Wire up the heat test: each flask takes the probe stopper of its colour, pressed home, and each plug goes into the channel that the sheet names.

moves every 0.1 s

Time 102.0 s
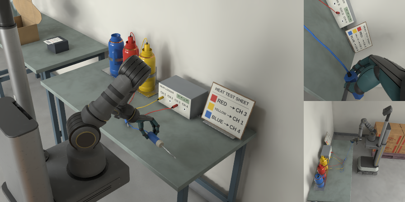C532 R501731553532591473584487553026t513519604i518556605m503558605e487629506

B500502500
B501507500
B503514500
B505521500
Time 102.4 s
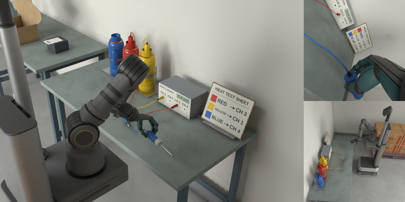C532 R499731556532591473584487553026t513519604i518556605m503558605e485629508

B506528500
B507535500
B508542500
B510548500
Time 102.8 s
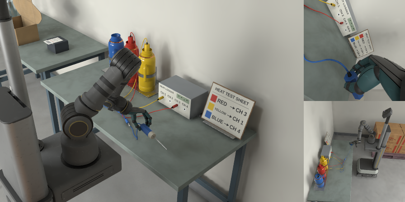C532 R492731568532591473584487553026t513519604i518556605m503558605e478629521

B511553500
B512558500
B512562500
B513566500
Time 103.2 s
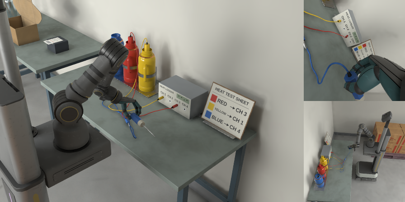C532 R478731593532591473584487553026t513519604i518556605m503558605e466629542

B514568500
B515570500
B515572500
B514573500
